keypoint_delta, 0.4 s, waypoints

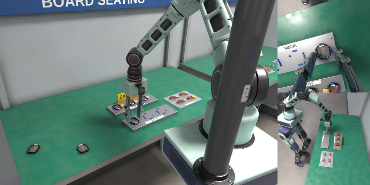R -7 565 868, 0 100 0, -80 0 -59, 50. Base. Camera 1413, 1 46 89, 100 -3 0

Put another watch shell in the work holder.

R445469471507500496491500505 B500500500
